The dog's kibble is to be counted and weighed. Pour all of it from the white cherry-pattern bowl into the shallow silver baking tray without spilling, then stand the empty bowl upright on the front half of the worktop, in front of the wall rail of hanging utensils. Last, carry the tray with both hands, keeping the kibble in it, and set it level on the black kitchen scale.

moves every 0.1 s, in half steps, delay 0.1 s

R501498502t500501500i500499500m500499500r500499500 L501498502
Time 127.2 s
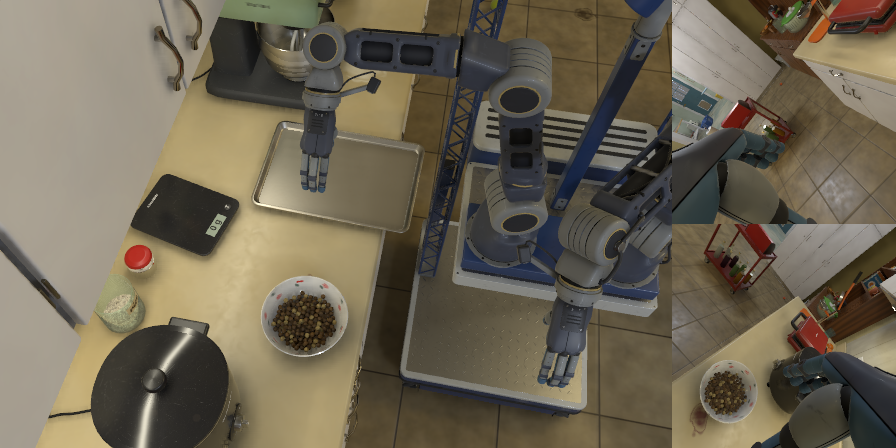C559 R495736430500600500480500402081t513490603i518589604m503590605r489590602e576695443 L583744344500600500520500598081t513510603i518411604m503411605r489410602e653694422

R500510500496500501500t500512501i500488501m500488500r500488500
R499528498491500502500t500511501i500486501
R496550495487500503500t500514501i500487501m500488500r500489500
R494572489481500505500t500511500i500496500m500489500r500489500
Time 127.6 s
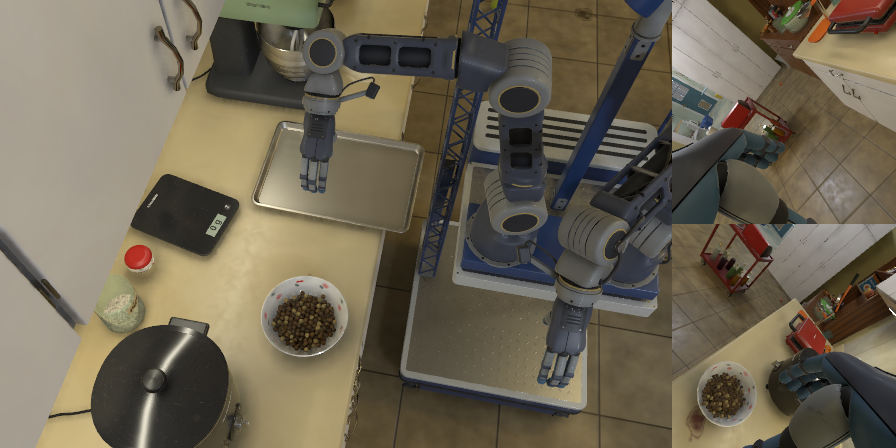C559 R494741429499600496480496402066t513500604i518577605m503579605r489579602e576695443 L583744344500600500520500598081t513510603i518411604m503411605r489410602e653694422

R493588488475500504500t500510500i500496500m500497500r500494500
R492594486474500505500t500504500i500497500m500495500r500496500
R492598486472500506500i500496500m500497500r500498500
R492598486472500506500t500508500i500496500
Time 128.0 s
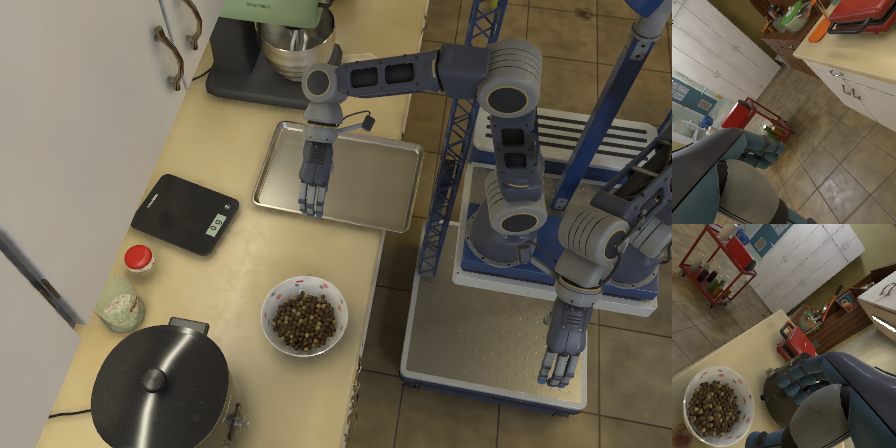C559 R492763424495597475481474405050t513509605i518572606m503572605r490572602e570697444 L583744344500600500520500598081t513510603i518411604m503411605r489410602e653694422

R492598486472500506500t501521497i500490499m500494499
R493598485474498505500t500505500i500498500m500498500
R492598483474498505500t500493500i500502500m500501500
R491596484472500506500m500502500
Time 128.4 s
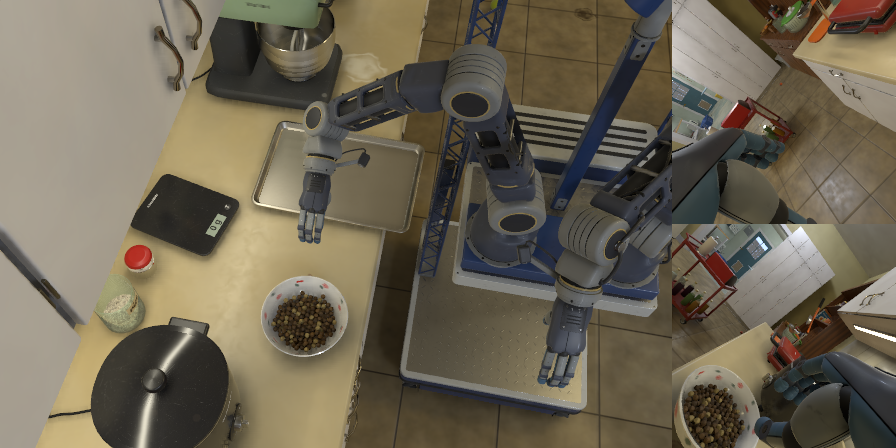C559 R490785420492589455483454413037t513518604i518567605m503568605r490571602e554703446 L583744344500600500520500598081t513510603i518411604m503411605r489410602e653694422

R492594486474500505500
R493590488475500504500
R494572489481500505500
R497550492485500504500
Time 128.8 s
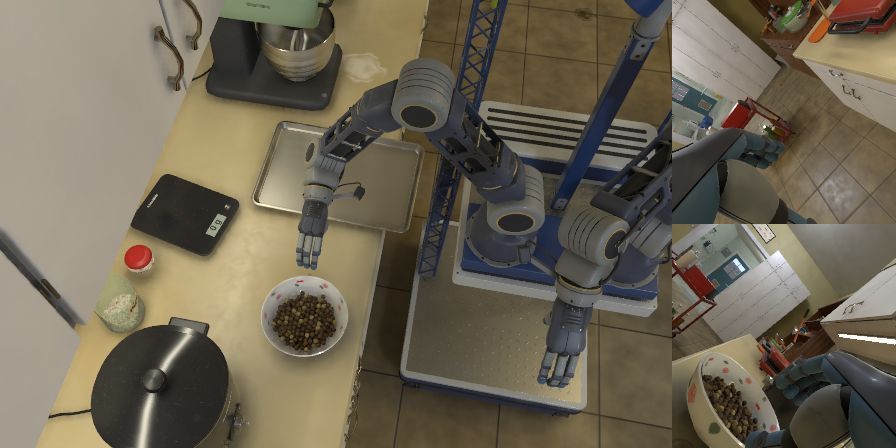C559 R488804416488579440485439422048t513509605i518570605m503569605r490571602e536716451 L583744344500600500520500598081t513510603i518411604m503411605r489410602e653694422

R499528496491500502500
hold
hold
hold
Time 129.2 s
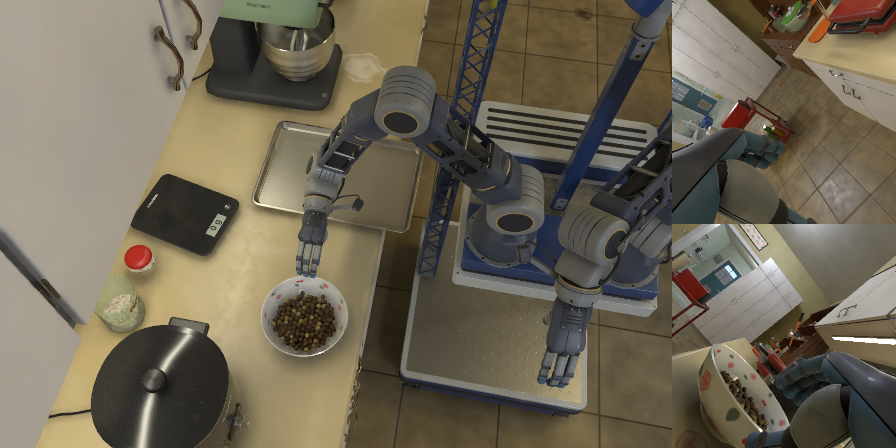C559 R487808415488577437485436425048t513509605i518570605m503569605r490571602e532719452 L583744344500600500520500598081t513510603i518411604m503411605r489410602e653694422

hold
hold
R502498503
R502496503
R502496503
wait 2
R499514496t500506500i500495500m500495500r500495500
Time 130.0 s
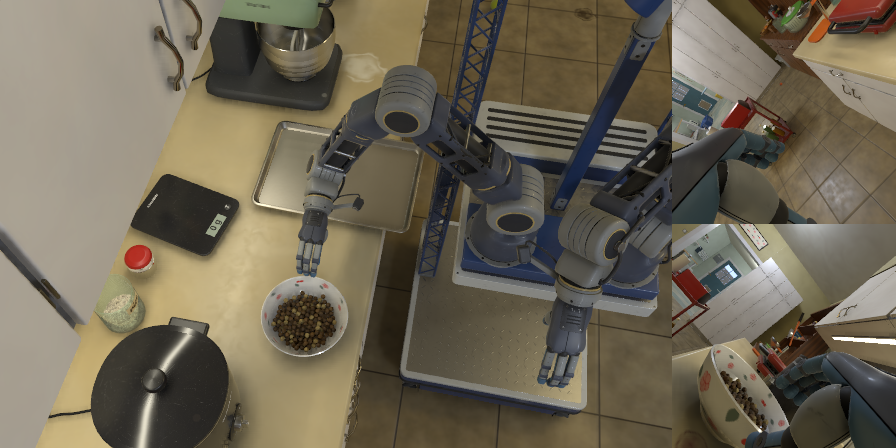C559 R487808416488577437485436425048t513509605i518570605m503569605r490571602e532719452 L583744344500600500520500598081t513510603i518411604m503411605r489410602e653694422

R499532488
R498540484t500506500i500495500r500495500
R498540484t500505500i500495500m500495500r500495500e474528505
R498538484t500504500i500495500m500495500r500495500e475528504
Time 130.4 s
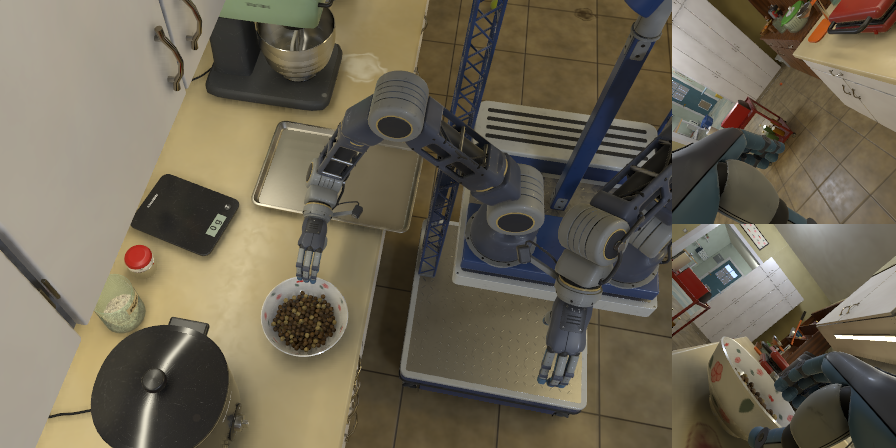C559 R487815413488577437485436425038t513514605i518565605m503565605r490566602e527724452 L583744344500600500520500598081t513510603i518411604m503411605r489410602e653694422

R499530488t500504500i500495500r500495500
R500516493t500504500i500494500m500495500r500494500
R502504499t500504500i500494500m500496500r500494500
Rt500504500i500494500m500496500r500494500
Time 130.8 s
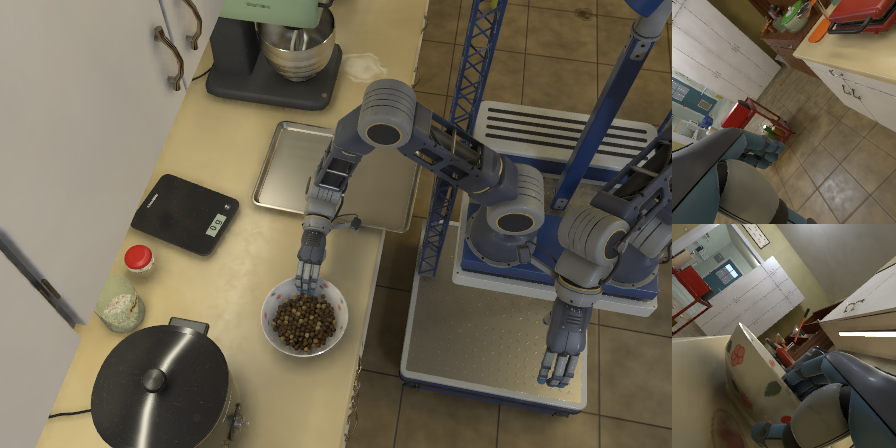C559 R486820410488577437485436425027t513519605i518558606m503559605r490559602e524727452 L583744344500600500520500598081t513510603i518411604m503411605r489410602e653694422

Rt500505500i500494500m500496500r500494500
Rt500505500i500494500m500496500r500494500
Rt500505500i500494500m500496500r500494500
Rt500505500i500494500m500495500r500494500
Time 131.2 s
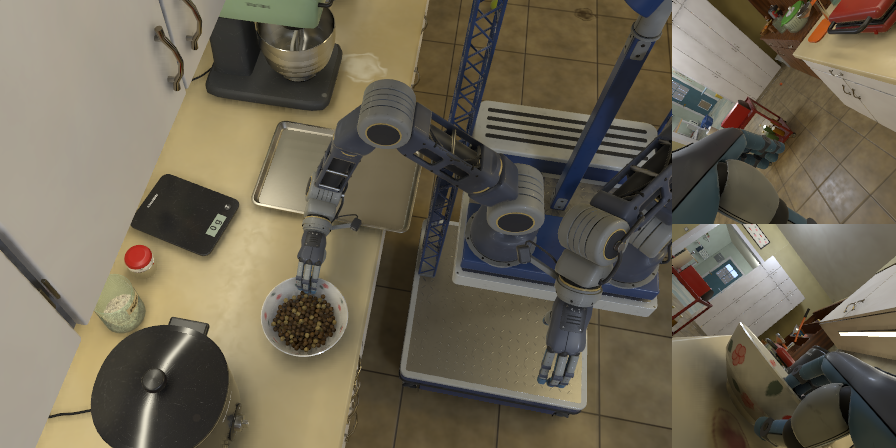C559 R486820410488577437485436425016t513524605i518551606m503554605r490552603e524727452 L583744344500600500520500598081t513510603i518411604m503411605r489410602e653694422

Rt500505500i500494500m500495500r500494500
Rt500505500i500494500m500495500r500499499
Rt500505500i500494499m500495500r500500499
Rt499505500m500495500
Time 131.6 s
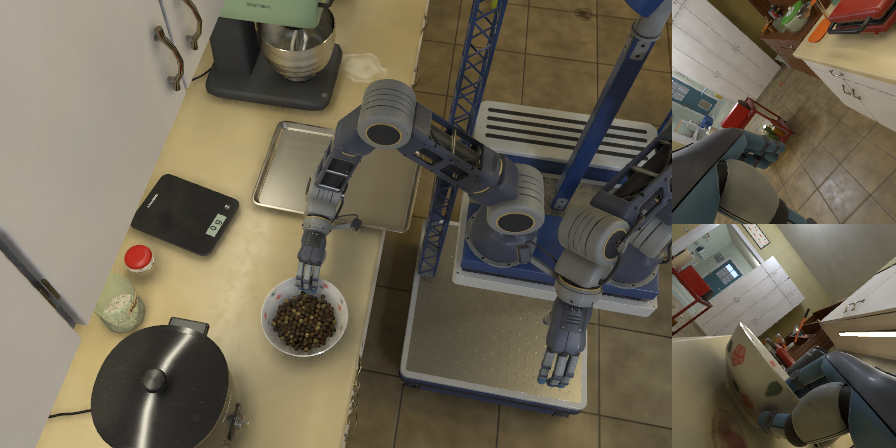C559 R486820410488577437485436425005t513530605i518546606m503549605r489549603e524727452 L583744344500600500520500598081t513510603i518411604m503411605r489410602e653694422

Rt499501500i500497499m500495500
Rt500502499m500497500
Rt501515494i499490496m500498498r500498499
R500496503t503528487i498482492m500494496r501496498
R500482503t505535480i497477488m501491494r501494498
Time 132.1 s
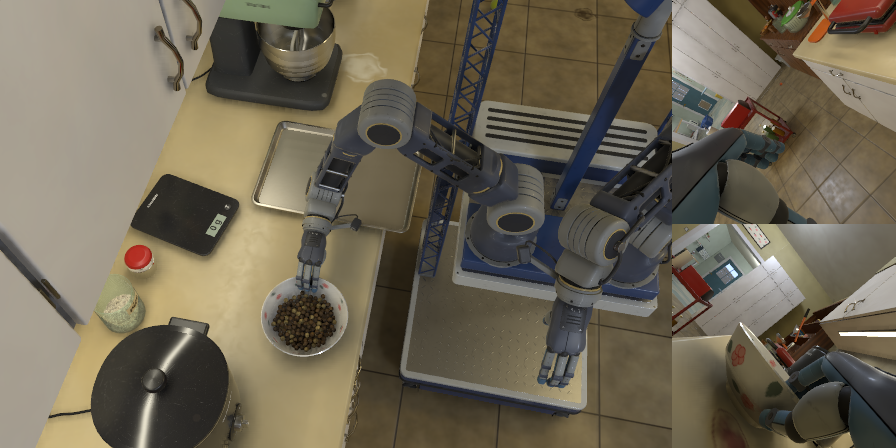C559 R486820410488577437485436425000t513532604i518544606m503545605r489549602e524727452 L583744344500600500520500598081t513510603i518411604m503411605r489410602e653694422

R502466506r501495498
R505454519501500502500 L502498503
R508450537503500500500
R512456562506500498500
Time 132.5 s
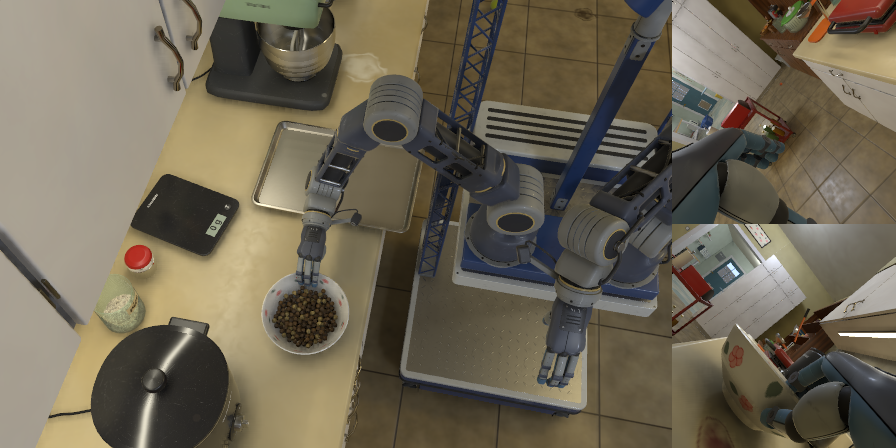C559 R486815412488578438485437424000t513532604i518543605m505544604r490548602e528723452 L583744344500600500520500598081t513510603i518411604m503411605r489410602e653694422

R514468577509500498500
R512478582509500498500
R511480574509500498500
R510484556506500498500
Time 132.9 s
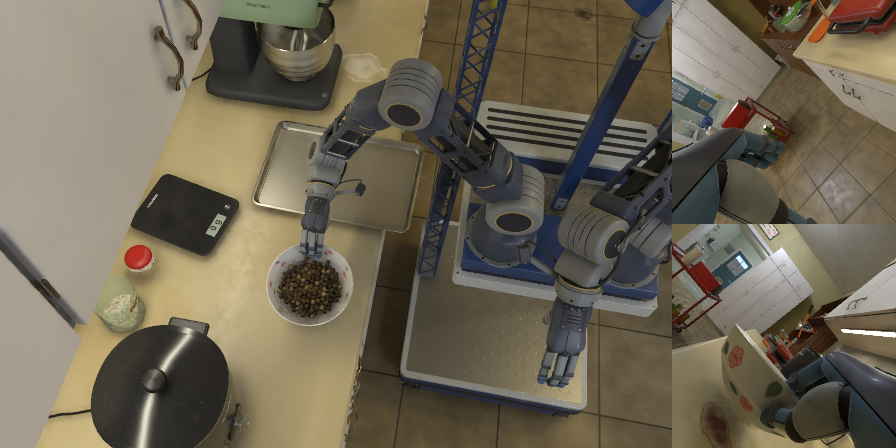C559 R489809427489583445484444419000t513532604i518543605m505544604r490548602e535717455 L583744344500600500520500598081t513510603i518411604m503411605r489410602e653694422

R506486538503500500500
R504492522
hold
hold
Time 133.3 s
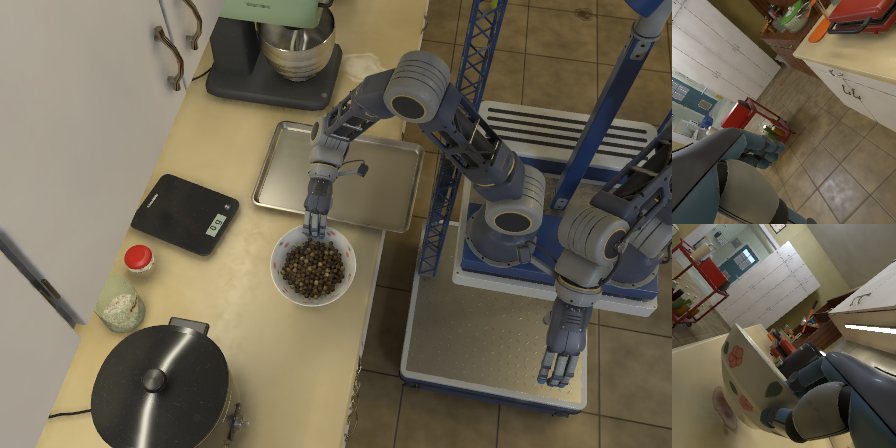C559 R491807436489585449483448416000t513532604i518543605m505544604r490548602e537715457 L583744344500600500520500598081t513510603i518411604m503411605r489410602e653694422

R503496500496498501500
hold
R501494502
Rt506535480i497479489
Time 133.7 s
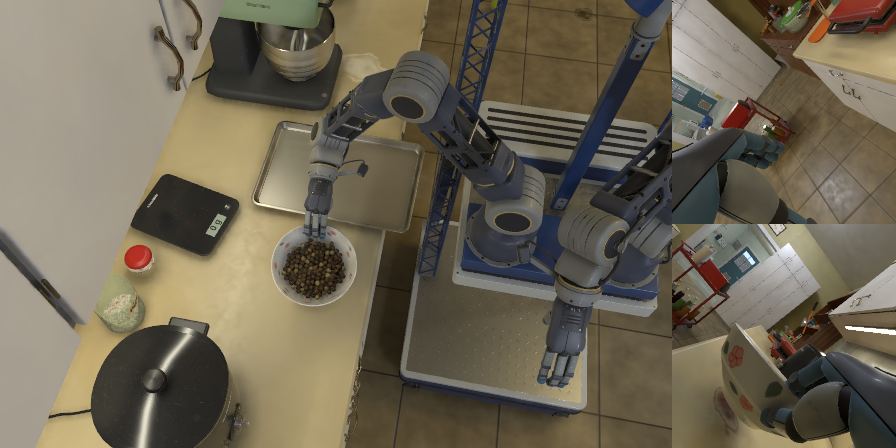C559 R491807436490585448484447416000t513532604i518543605m505544604r490549602e537716457 L583744344500600500520500598081t513510603i518411604m503411605r489410602e653694422

hold
hold
hold
hold
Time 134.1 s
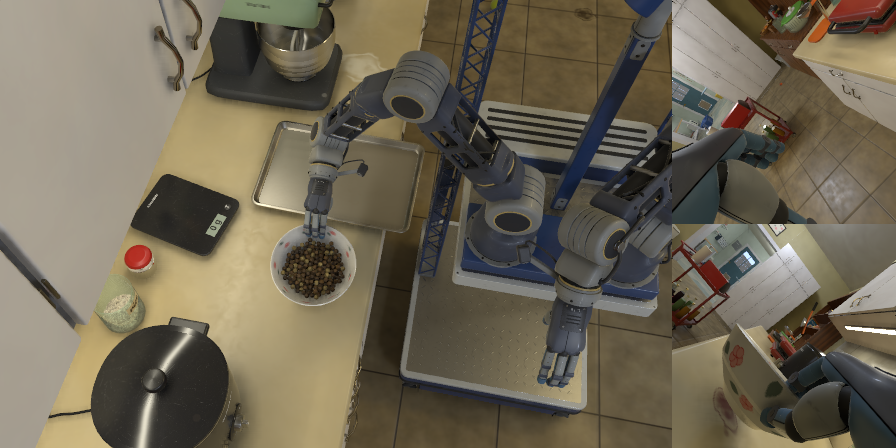C559 R491807436490585448484447416000t513532604i518543606m505544604r490548602e537716457 L583744344500600500520500598081t513510603i518411604m503411605r489410602e653694422

hold
hold
R505492519499500498500
R506490538502500499500
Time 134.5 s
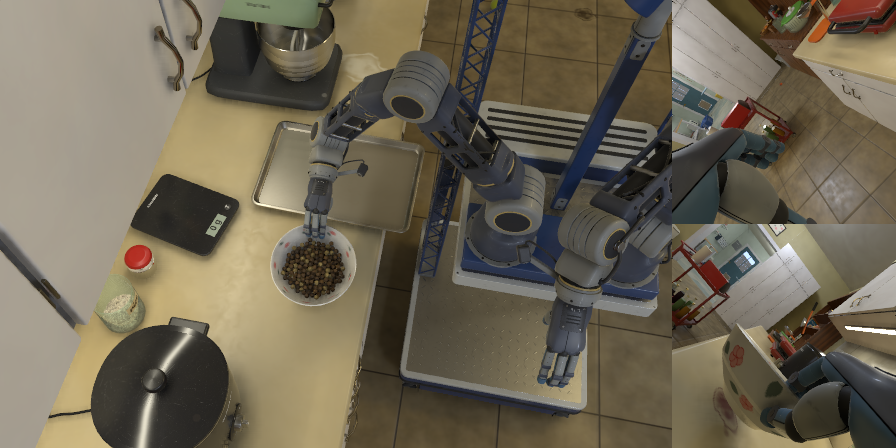C559 R491807436490585449484448416000t513532604i518543606m505544604r490548602e537715458 L583744344500600500520500598081t513510603i518411604m503411605r489410602e653694422

R510484560506500501500
R514482577509500498500
R516478593513500497500
R516476603516500498500
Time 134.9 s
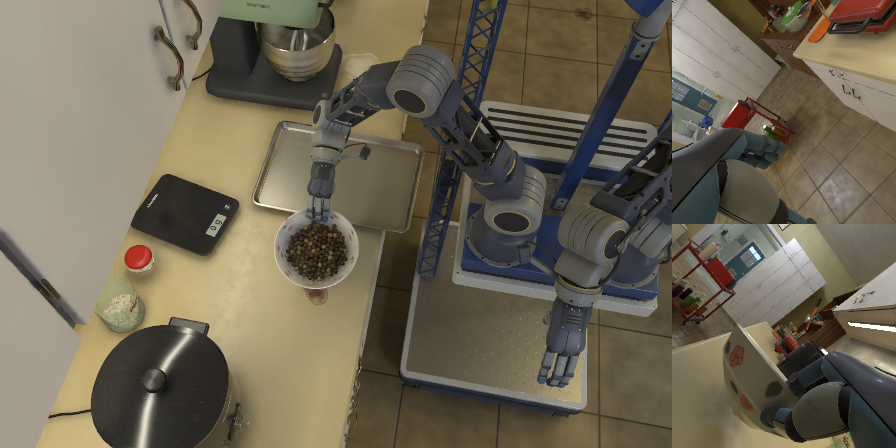C559 R493805448491588454483453413000t513532604i518543606m505544604r490548602e539714460 L583744344500600500520500598081t513510603i518411604m503411605r489410602e653694422

R517476605518500497500
R517478605518500497500
R517478605520500497500
R517480605522500496500t507534480m499493496
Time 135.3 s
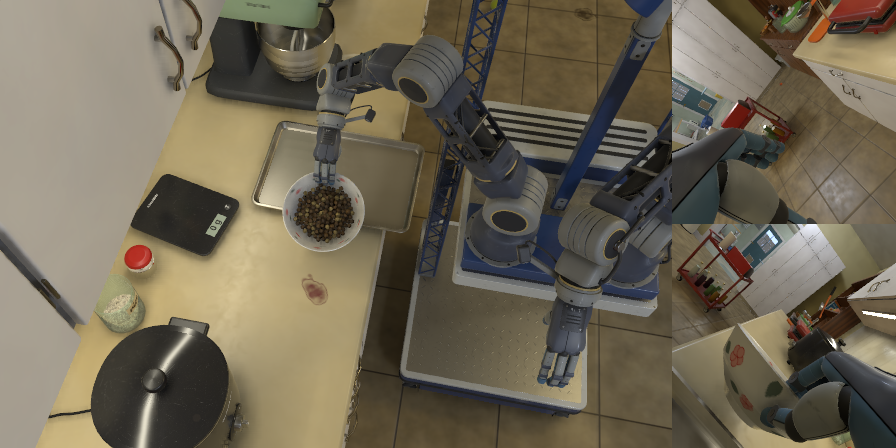C559 R497800474494595469482469407000t513532604i518543606m505544604r490548602e543713466 L583744344500600500520500598081t513510603i518411604m503411605r489410602e653694422

R516480603524500495500
R516480603525500496500
R512478602528500497500
R504476595531500494500
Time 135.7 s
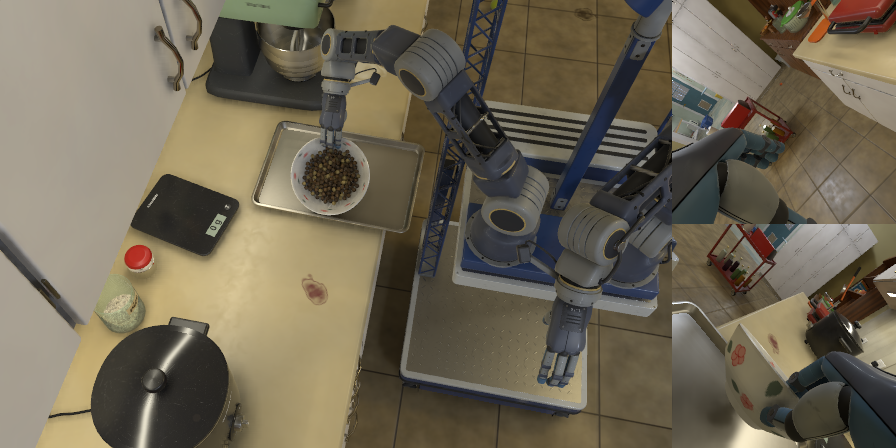C559 R501797497498599489481489402000t514533604i518544606m503544604r490548602e544715471 L583744344500600500520500598081t513510603i518411604m503411605r489410602e653694422

R494476575531500494500
R483478553531500494500
R468480524532500496500
R460478503530500497500
